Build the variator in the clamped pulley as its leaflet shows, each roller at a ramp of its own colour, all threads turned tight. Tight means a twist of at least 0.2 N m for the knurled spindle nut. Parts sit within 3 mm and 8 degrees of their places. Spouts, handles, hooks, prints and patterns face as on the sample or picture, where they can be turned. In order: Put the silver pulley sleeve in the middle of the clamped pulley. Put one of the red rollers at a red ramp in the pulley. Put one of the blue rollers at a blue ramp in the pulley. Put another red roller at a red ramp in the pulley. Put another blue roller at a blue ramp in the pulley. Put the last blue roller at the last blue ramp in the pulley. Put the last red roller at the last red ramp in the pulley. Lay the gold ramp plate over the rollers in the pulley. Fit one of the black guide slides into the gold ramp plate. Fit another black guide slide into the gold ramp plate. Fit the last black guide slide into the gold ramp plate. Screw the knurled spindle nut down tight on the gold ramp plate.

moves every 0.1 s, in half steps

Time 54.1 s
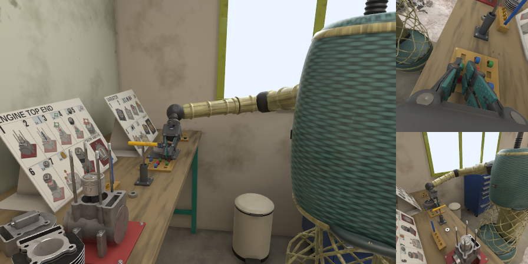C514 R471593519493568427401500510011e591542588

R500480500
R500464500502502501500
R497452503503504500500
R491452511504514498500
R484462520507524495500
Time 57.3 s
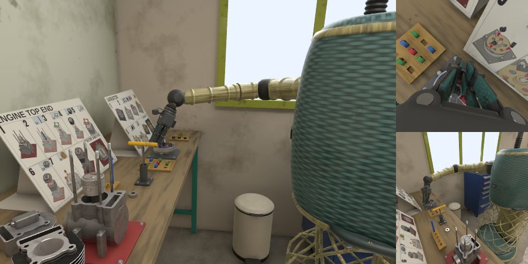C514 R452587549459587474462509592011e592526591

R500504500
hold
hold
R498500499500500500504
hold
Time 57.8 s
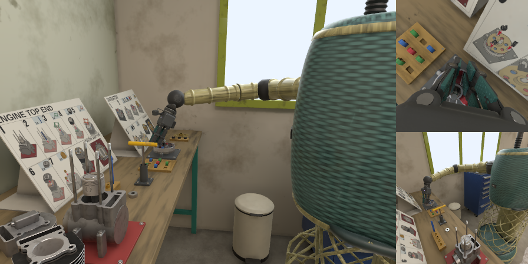C514 R452587549459587474462509592015e592526591

hold
hold
R501494498
R500484500
R500472497502496501500
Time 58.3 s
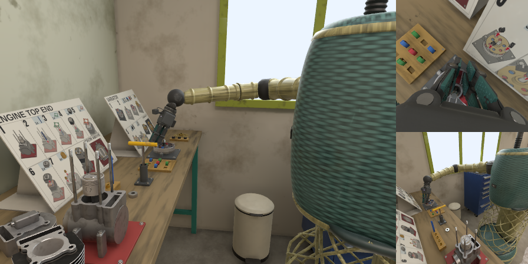C514 R452585549458587474461509592015e592525591

R499464492500490503500
R498466480499482504509
R497478469498470509500e494510498
R498492455496456512500e493520496
R500502446493446515500e485532493
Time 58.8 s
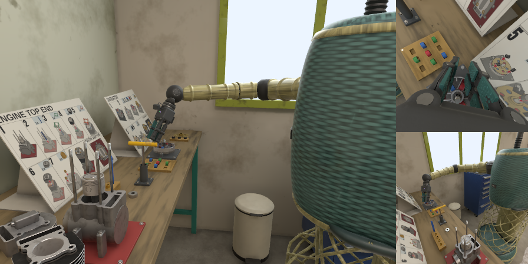C514 R451579541461584461436506577024e591526591

R498504439490438515500
R499506435487434515500
R498506436487436515500
R500510443487440513500
R500514453488448508500
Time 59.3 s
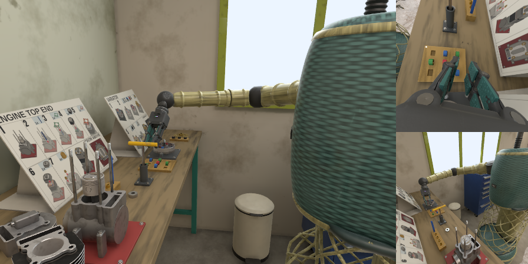C514 R451582525482574435404502528024e580535587

R498522462489458507500
R499524473492472504500
R500520487496486502500
R501512496500494500500
hold
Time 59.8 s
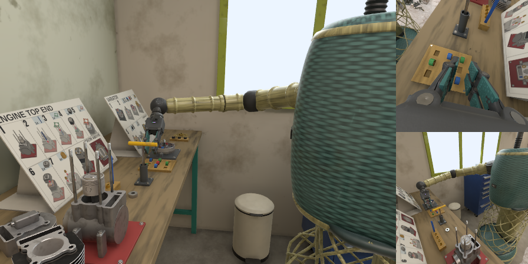C514 R451587521493570429400500510024e573540583

hold
hold
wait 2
R498504499
R498508499
R500516497
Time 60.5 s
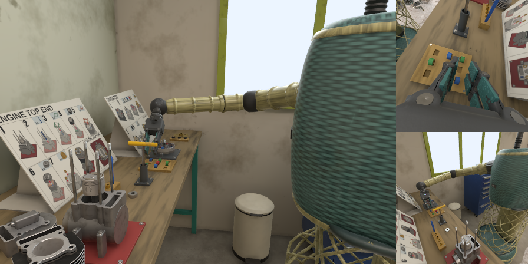C514 R451588521493570429401500510024e572541582

R501522498
R500524500
R498518499
R498510499
R500502500500502500484
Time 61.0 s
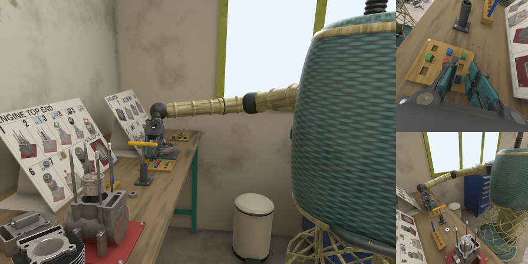C514 R450593520493570429401500510024e572543582

hold
hold
R500500497
R500498497
R500490497
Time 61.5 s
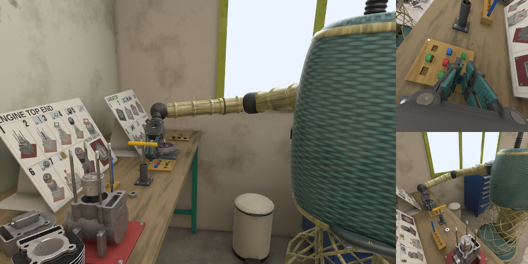C514 R451592521493570429401500511011e573542582

R501480498
R502464501
R502448504500502500500e508488506
R506446512497510500500e524488512
R511454524493522499500
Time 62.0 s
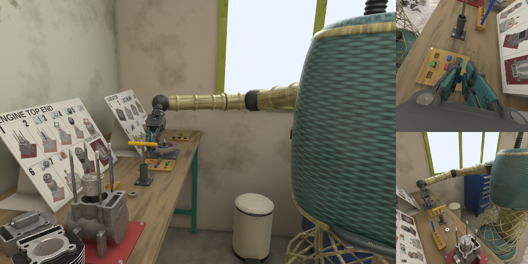C514 R451581522488569429401500517011e575539584

R519464544490534500500
R524476556487544500500
R531478567483554502500
R536476576482560503500
R539474578482564506500
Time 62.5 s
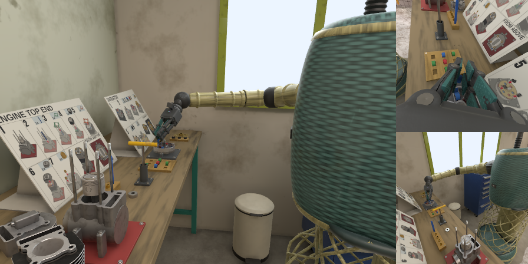C514 R459574540454559434420504560011e601536591

R539476576484564507500
R537484569485558509500
R533496558488548508500
R524512543492536506500
R517526530495526506500
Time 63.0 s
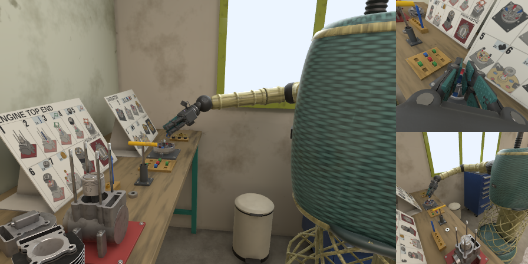C514 R468572555426549454452508587011e629529593

R509536515497516503500
R503540505
R500530500
R500518500500500500500
hold
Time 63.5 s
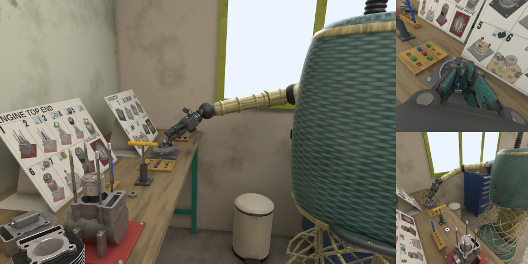C514 R469581557422547459458509590011e631531593

R498502499
hold
hold
hold
R501500498
R501504496
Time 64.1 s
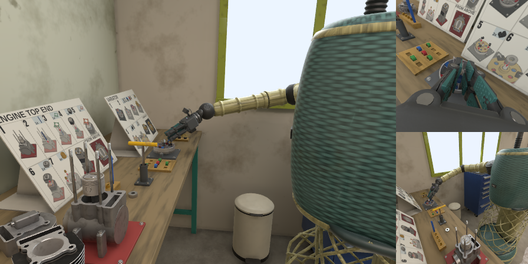C514 R469581557422547459458509590011e631531593

R499508494
R499512494e501514498
R500512497e501514498
R500512497e498508499
R498510499e500502500
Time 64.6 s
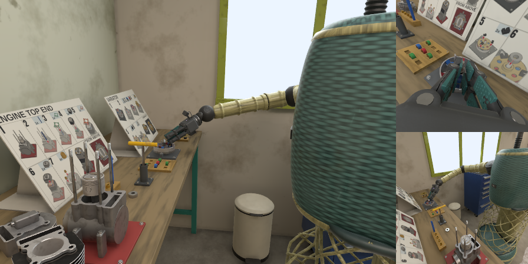C514 R469585556422547459458509590011e631533593

R500512497
R500510497
hold
R500502500
hold
hold
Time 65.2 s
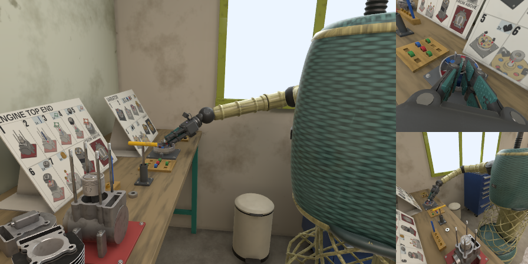C514 R469586556422547459458509590011e630534593

R500500497500500500504
hold
hold
hold
R498498499
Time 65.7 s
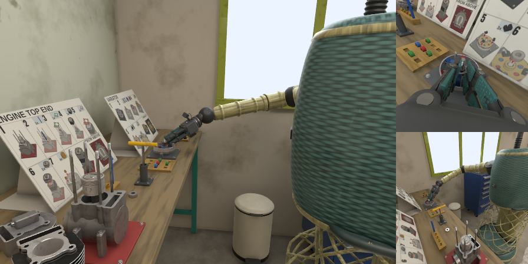C514 R469586556422547459458509590015e630534593

R500490500
R500478500
R500458500500498500500
R497442497500496500500
R494446485501490498500
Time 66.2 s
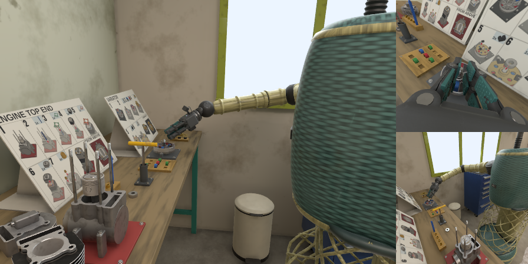C514 R469577556423547457456509589015e631531593

R491460467504480498509
R486482442507468495500
R482500421509456495500
R478512397512444494500
R477516386514438493500
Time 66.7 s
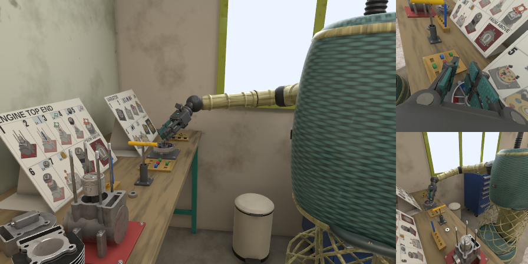C514 R464575536447555436425505566024e616534593

R479516380515434494500e376530481
R481518381517436495500e374528474
R483522391517442498500
R487524409513450500500
R492530431510462500500
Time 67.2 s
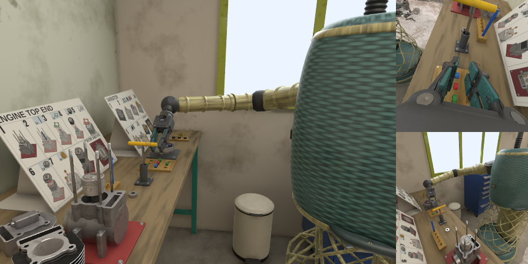C514 R459581508486566426402501519024e584540587

R494534454507476501500
R496526476503488500500
R499518492500496500500
R501508498
hold
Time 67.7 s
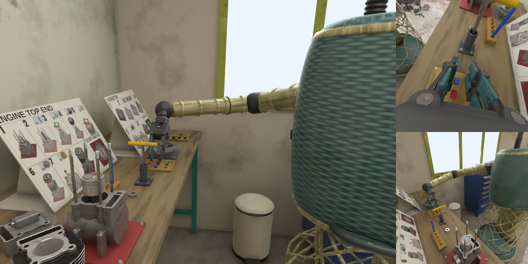C514 R459587503492567426401500511024e577543584

R500500500
hold
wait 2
R501504498
R501508498
R500516500
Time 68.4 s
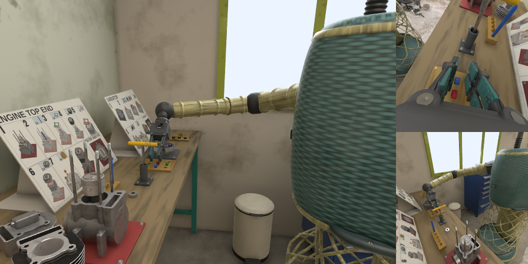C514 R459588503492567426401500511024e577543584

R498522499
R500522497
R500516500
R500510500
R498504499500500500484
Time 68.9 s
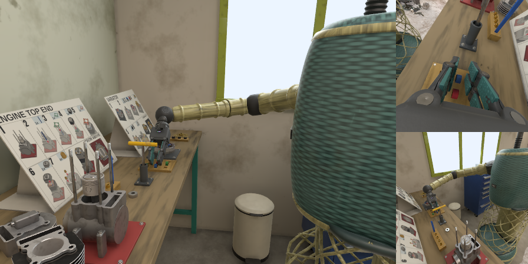C514 R459593504492567426401500511024e577545583

hold
hold
hold
R501498498
R501490498
R500480500
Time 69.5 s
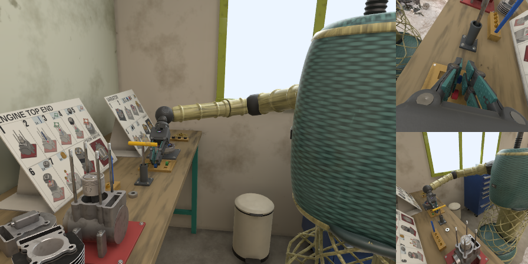C514 R459592503492567426401500511011e577545583

R500462500
R499448502502502501500
R499448507503510500500
R499458517503522500500
R497472529506534499500e546480520
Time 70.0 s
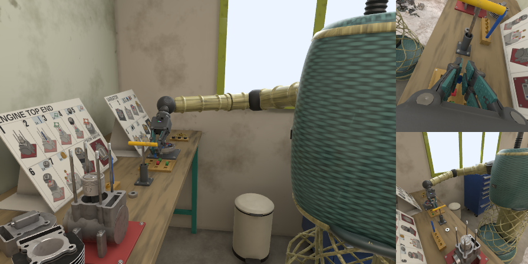C514 R459581506486568428402500519011e580538586

R495484537507546501500e553480520
R495490545508556499500e559470522
R494490552510562498500e558462521
R493490553511566496500e546458517
R491490555512566494500e534462512
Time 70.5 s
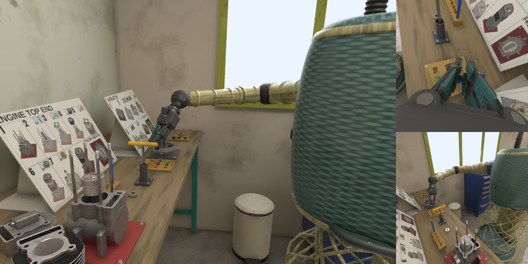C514 R457578517458573447421498561011e594530591

R491490555511566493500e522472508
R492490558509568492500
R492490558508568491500
R490492559508568491500
R490492559506568489500e475494495
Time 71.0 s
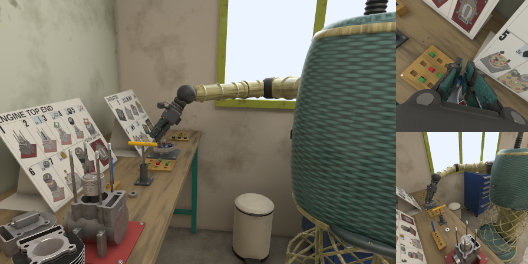C514 R455574534441580490478496597011e597523592

R490492559506566489500e465500492
R491492562506566487500
R493490562503566487500
R494494555502562488500
R496504549502554488500
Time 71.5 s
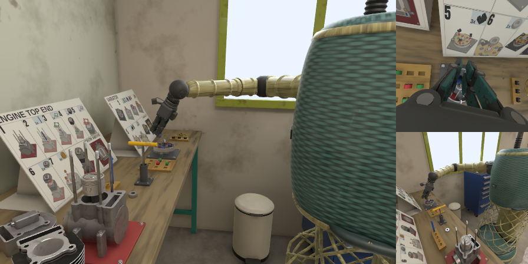C514 R453572551454585524536493593011e587521590

R497518536500540490500e465508489
R498528524499528494500
R500534513500516497500
R501532506501506498500
R500526500501502498500
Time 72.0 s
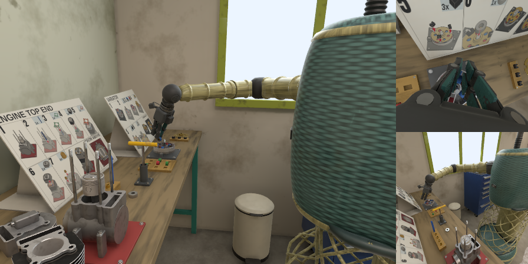C514 R452579557465587534557491582011e581524588

R498516499
R501508498
R501502498
hold
hold
hold
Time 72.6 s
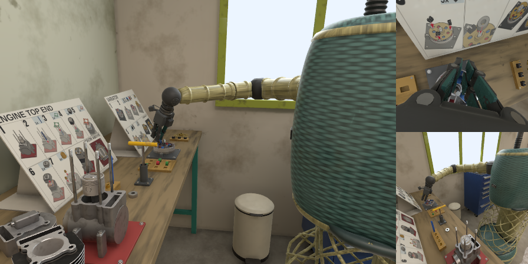C514 R452582557465587534557491582011e581525588

R500502500
R499506502
R500512503
R502514501
R502514501
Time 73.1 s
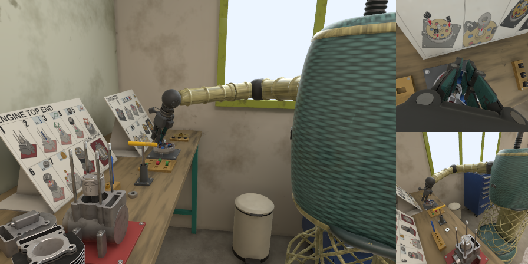C514 R452584558465587534557491582011e581525588

R500514500
R501512498
R501508498
hold
hold
hold
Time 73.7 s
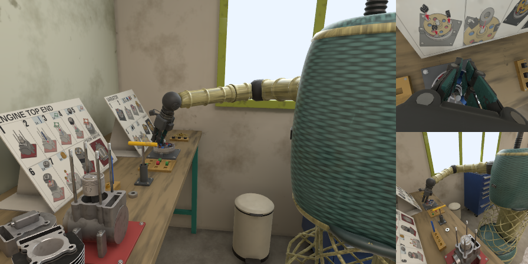C514 R452587558465587534557491582011e581526588

R498498499500502500510
R498498499500502500504
hold
hold
R501494498
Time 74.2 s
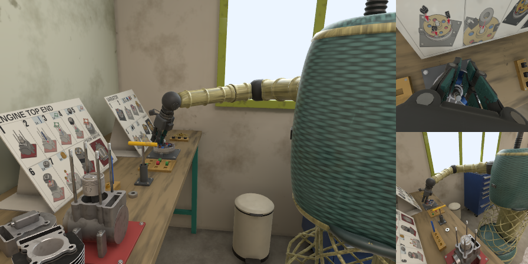C514 R452587558465587534558491581015e581526588

R500486497
R498472496500498500500e500498500
R498458493502494501500
R500458487500488503500
R501466477502478504500
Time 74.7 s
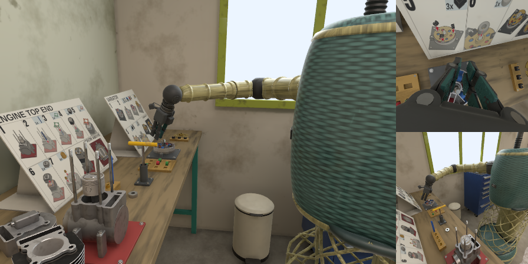C514 R452578556462587532552491585015e582524588

R502480468501464506509
R506492458499452507500
R508500452500442510500
R509504448498436512500e548508511
R509504445497432510500e548508511
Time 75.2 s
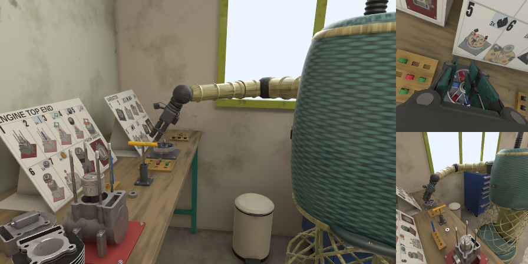C514 R454577544445583508505493600024e592523591

R507502447496432512500e542508509
R509502448493432512500e536508506
R512502448492432509500e523508503
R510504449492432509500
R509504451491434508500
